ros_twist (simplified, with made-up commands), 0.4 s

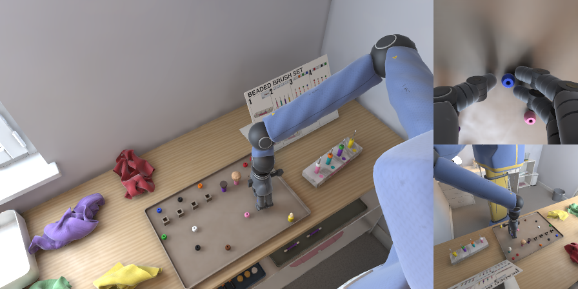R 608 -294 27, 3 -1 -100, -93 37 -3, 24, tips 0 -25 177, 15 22 178, -15 22 178. Base. Camera 133 215 1258, 50 -36 -79, -64 -77 -6

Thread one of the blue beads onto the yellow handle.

twist: {linear: {x: 0.000, y: 0.000, z: 0.000}, angular: {x: 0.00, y: 0.00, z: 0.00}}
gripper: {position: 0.013}
thumb: {thumb_x: 0.000, thumb_y: 0.019, thumb_z: 0.000}
index: {index_x: 0.000, index_y: -0.014, index_z: -0.002}
middle: {middle_x: 0.000, middle_y: -0.015, middle_z: -0.002}
cmd_vel: {linear: {x: 0.000, y: 0.000}, angular: {z: 0.000}}
